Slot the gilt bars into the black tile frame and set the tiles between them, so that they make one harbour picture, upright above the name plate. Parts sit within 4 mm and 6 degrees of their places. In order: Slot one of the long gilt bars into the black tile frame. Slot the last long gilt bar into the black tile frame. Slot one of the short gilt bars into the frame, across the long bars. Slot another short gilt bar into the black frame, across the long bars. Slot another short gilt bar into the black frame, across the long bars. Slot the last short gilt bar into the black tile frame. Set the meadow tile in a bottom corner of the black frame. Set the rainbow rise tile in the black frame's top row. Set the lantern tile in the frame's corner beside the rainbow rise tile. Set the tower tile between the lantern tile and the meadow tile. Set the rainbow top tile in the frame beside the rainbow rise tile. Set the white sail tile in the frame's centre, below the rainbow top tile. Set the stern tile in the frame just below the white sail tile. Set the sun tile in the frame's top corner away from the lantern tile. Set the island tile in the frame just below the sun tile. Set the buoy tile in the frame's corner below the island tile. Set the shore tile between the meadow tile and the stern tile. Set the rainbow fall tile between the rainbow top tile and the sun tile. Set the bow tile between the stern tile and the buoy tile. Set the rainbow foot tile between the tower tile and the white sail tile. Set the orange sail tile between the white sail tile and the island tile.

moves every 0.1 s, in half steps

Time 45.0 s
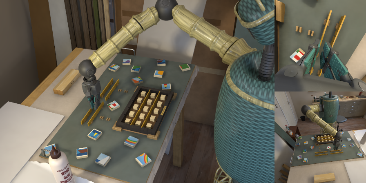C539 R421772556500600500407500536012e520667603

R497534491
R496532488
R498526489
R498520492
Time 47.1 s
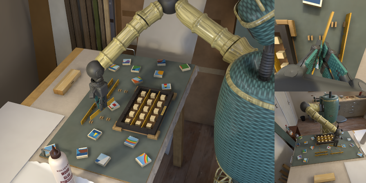C539 R433770549499600500426499567003e526657604

R610498462499582497500e540434497
R612498463499584497500e539432492
R609500464499584497500e535432482
R608500463498582499500e532430473
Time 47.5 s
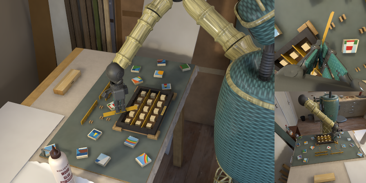C539 R458769541499600500480500598003e535642601

R598500466499574497500e527434470
R588498471499566497500e522442466
R565502478501550498500e514458471
R542504487501532498500e505474477
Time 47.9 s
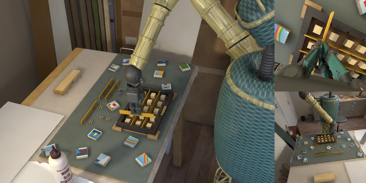C539 R476770534499600500529500596003e540629594

R522510493498518499500
R507514497
R503512499
hold
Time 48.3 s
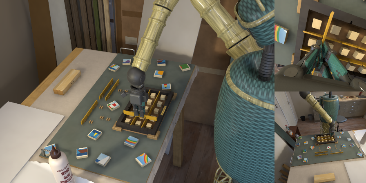C539 R479772534500600499536501593003e539628593

hold
hold
R498504499
R498508499
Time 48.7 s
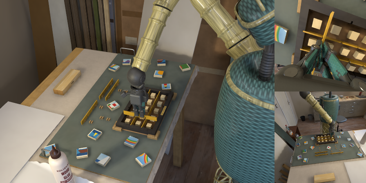C539 R479772534499600499536501593003e539628592

R500508500
R500506500
R502502501
R503502502
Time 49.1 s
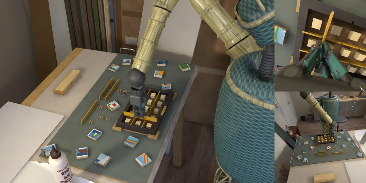C539 R479774534499600499536501593003e538628592

R502502504
R504502505
R501502503
R499500502503500499500
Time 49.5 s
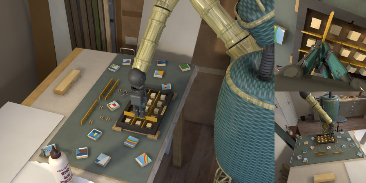C539 R480774534499600499536501593003e538628593

R498500499
R499502497
hold
hold
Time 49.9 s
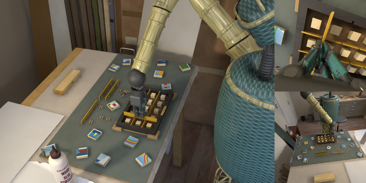C539 R480774534500600500536500593003e537628591

hold
R498502499
R499506497
R501510498
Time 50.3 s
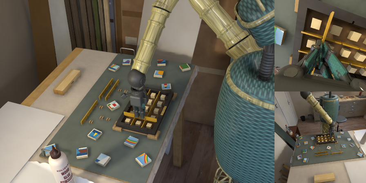C539 R479775534500600500536500593003e537628591

R501510498
R500510500e496510507
R500510500
R500510500
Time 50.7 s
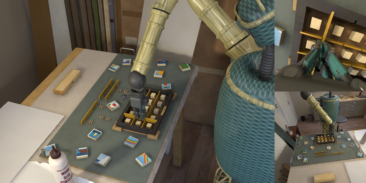C539 R480777534500600500536500593003e536630591

R500510500
R501510498
R501508498
R500504500
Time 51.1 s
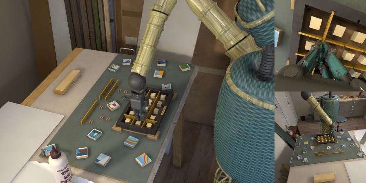C539 R480779534500600500536500593003e534631591

R498502499
R498500499500500500510
R500500500500500500503
hold
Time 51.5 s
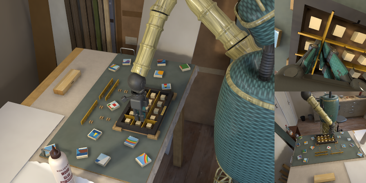C539 R480780534500600500536500593008e534631591

hold
hold
hold
hold
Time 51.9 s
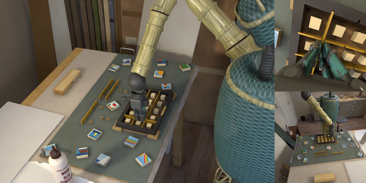C539 R480780534500600500536500593008e534631591

hold
hold
hold
R499490497
R498476499500500500514
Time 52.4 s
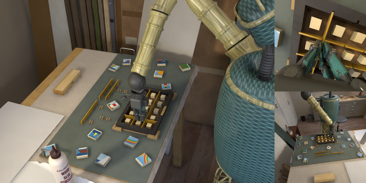C539 R479778534500600500536500593008e534630591

R497464501
R493460503500496500500e525490516
R477472509500484500500e515508524
R456488517500470500500e500528529
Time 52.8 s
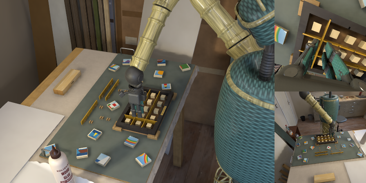C539 R476771535499600500528500596022e539629594

R429498525500454500500e487548535
R406500535500438500500e479562536
R393502540500428500500e471570534
R384502544500424500500e465576528
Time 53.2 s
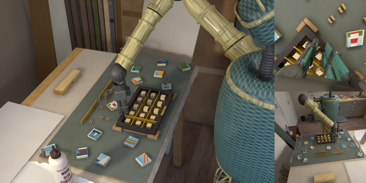C539 R455771543500600500480500598022e534642601

R379502543500422500500e462574518
R379502543499420502500e460574510
R382500543501420503500e457572501
R385500542501422503500e453568491
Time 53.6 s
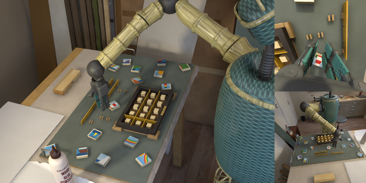C539 R429771553501600499428501569022e525659604

R398500536501432503500e458556484
R418500528501446503500e465546484
R445500519501464503500
R467500510501478503500
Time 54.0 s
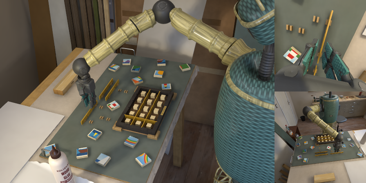C539 R413771559501600499408501540022e517670601

R485500505501488503500
hold
R499498497502500501500
hold
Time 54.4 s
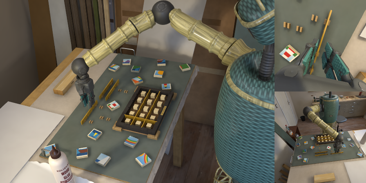C539 R412771559500600500407500537022e517671600

R499502497500500500490
R499514497
R499528494
R497534491
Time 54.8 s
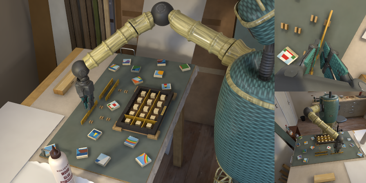C539 R411774559500600499407500536012e516672600

R494534487e488520492
R496528488e489522495
R497520493
R499510497
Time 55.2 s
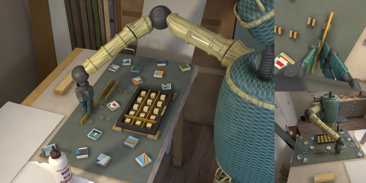C539 R410781557500600499407500537012e513676598

R501506498
hold
hold
R500500500502500501488
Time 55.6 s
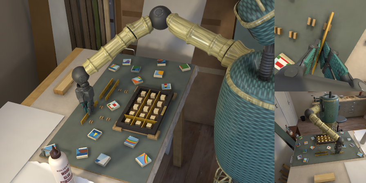C539 R410781557500600500407500537012e513676598

hold
R501498498500500500500
hold
hold
hold
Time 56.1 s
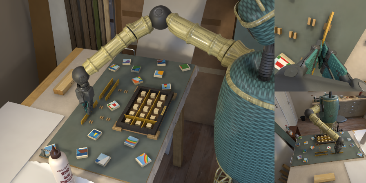C539 R411781557500600500407500537003e513676598

R500488500
R501476498
R511458498500506500500
R524446496500516500500
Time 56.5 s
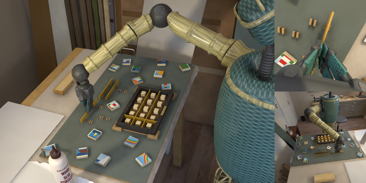C539 R411776556499600500408499538003e515672598

R548454493500530500500e535454520
R573470490500544500500e545450527
R596486488498558499500e554442528
R614494486499568497500e559440526
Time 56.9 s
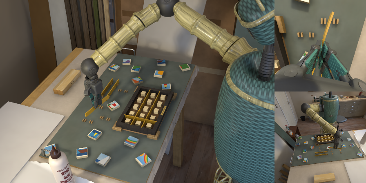C539 R426769555498600500425499566003e524660604

R625498483499574497500e561436523
R626500482499576497500e560434515
R628500483499578497500e559432508
R628500483499578497500e558434502
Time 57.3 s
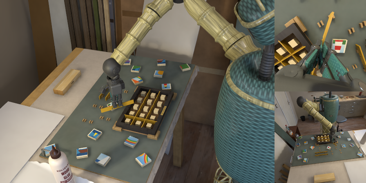C539 R454769551499600500472500596003e538646607

R622498484500574500500e554436497
R614500486501568498500e549440491
R594500487499558497500e538452489
R571500489499544497500e526464489
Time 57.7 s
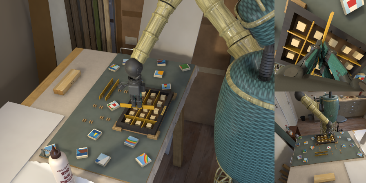C539 R478769548498600500523500597003e549633606

R543502492499528497500
R521506497499514497500
R506510499
R501514498
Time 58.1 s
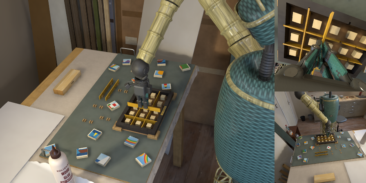C539 R484770547500600500536500593003e550630604

R500510500
hold
hold
R500504500
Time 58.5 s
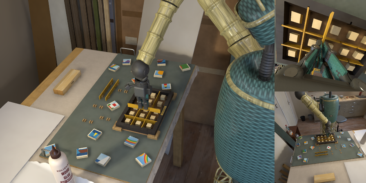C539 R484772547500600500536500593003e549630604

R500510500
R500510500
hold
R502502501
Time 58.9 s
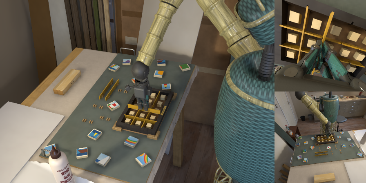C539 R484773548500600500536500593003e548631604

R502502504
R502500504
R503500502
R501500503502502501500
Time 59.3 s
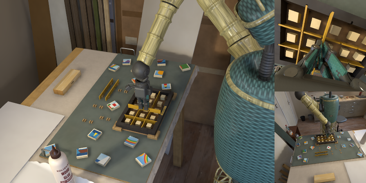C539 R485774548500600500535500594003e549631604

R498500503
R497500498
R497502493
hold
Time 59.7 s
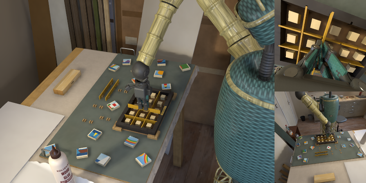C539 R484774548500600501536500593003e548630603

hold
R500502500499500502500
hold
hold
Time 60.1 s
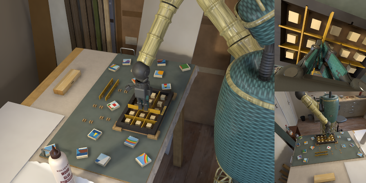C539 R484774548499600500536500593003e548630603

R501504498
R501508498e497508505
R500510500
R500510500
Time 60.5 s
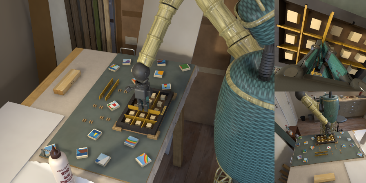C539 R485776548499600500536500593003e547632604

R500510500
R499510497
R499510497
R500510500
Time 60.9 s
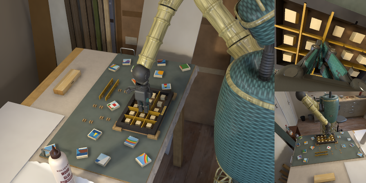C539 R484778548499600500536500593003e546632603

R500508500
R500506500
hold
R500502500500500500510
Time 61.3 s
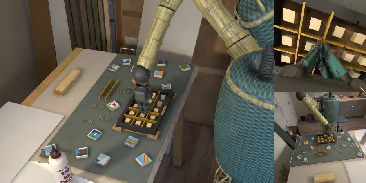C539 R484779548499600500536500593003e545633603

R500500500500500500503
hold
hold
hold
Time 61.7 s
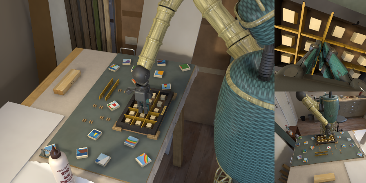C539 R484779548499600500536500593008e545633603

R501500498
hold
hold
hold
R500488500
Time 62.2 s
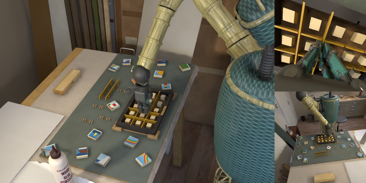C539 R485780548499600500536500593008e545633603

R500476500500500500514
R500464500500498500500e524490511
R495460504500496500500e529492514
R483472520500484500500e525506521
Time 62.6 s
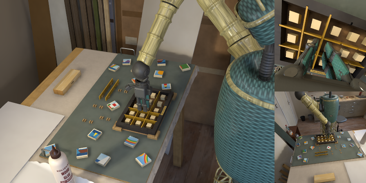C539 R484774548499600500535500594022e550631605

R472488536500470500500e517524533
R455498559500454500500e514542545
R438500577500440500500e512554548
R433500585500432500500e517570559
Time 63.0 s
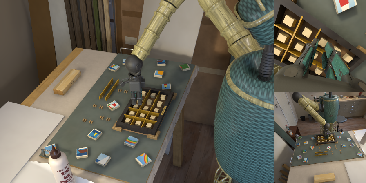C539 R474771561499600500502500600022e553639614

R431500589500428500500e513576556
R430502590502428501500e504566541
R428500589502428501500e496556528
R427500591502426501500e491550521
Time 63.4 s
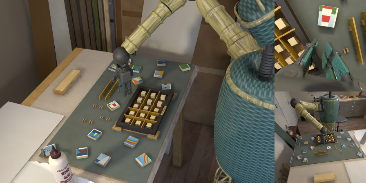C539 R459771581500600499449501586022e554654624

R427500591502426501500e485552516
R431500584502432501500
R440500573502440501500
R455500554501454503500
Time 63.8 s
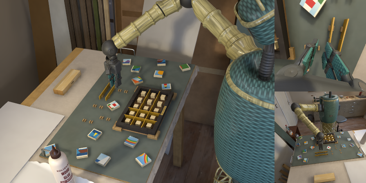C539 R444771600500600499414501550022e551664626

R471498534501470503500
R485496516502484501500
R492498505502494501500
R497500498502498501500
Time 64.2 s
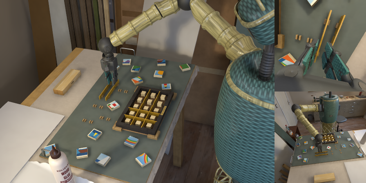C539 R440771605500600499407500537022e549667626

hold
hold
hold
R499514497500500500490e498512503
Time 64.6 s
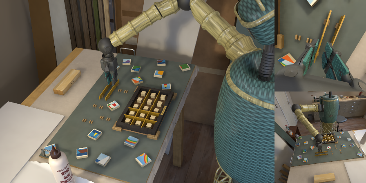C539 R440771605499600500407500537022e549666626

R497530493e492518502
R498536489e487518499
R497532486
R498526489
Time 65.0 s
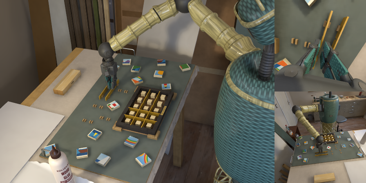C539 R439778603500600500407500536012e547670626

R498520492
R498512496
R501506498
hold
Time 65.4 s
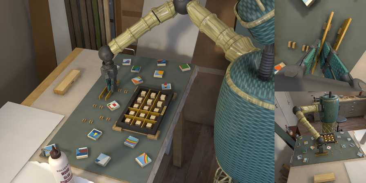C539 R439781602500600500407500536012e545671626

hold
R498498499500500500488
hold
hold
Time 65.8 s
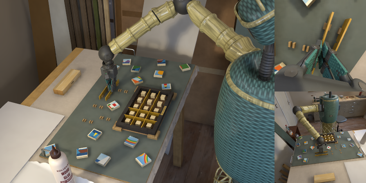C539 R439781602500600500407500536003e545671626

hold
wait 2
R501490498
R502476497500502500500
R509458494500508500500
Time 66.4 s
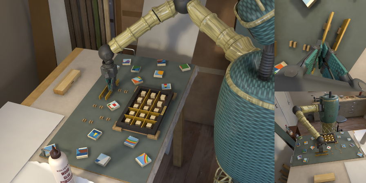C539 R439779602499600500407500537003e546670626

R517446485500516500500e524470504
R536454471500530500500e530466505
R553470455500546500500e534460503
R569484442500562500500e536454500
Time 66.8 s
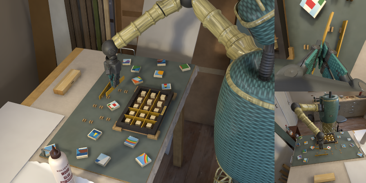C539 R447770596499600500418499557003e552662626

R582494432498572499500e535452497
R590498427498578499500e533450493
R590500427499578497500e528450490
R587500428499578497500e523450486
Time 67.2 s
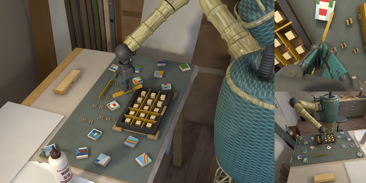C539 R466769581499600500462499592003e560651625

R585500428498578499500e519450481
R582500432498574499500e517450478
R576498437498568499500e512454474
R561500449498554499500e505462477
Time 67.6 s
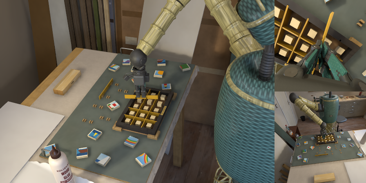C539 R484769566498600500517500599003e564639620

R542504465499538497500e499476483
R523508479499524497500e495490490
R508514491e492500495
R502512497500502500500e491504499
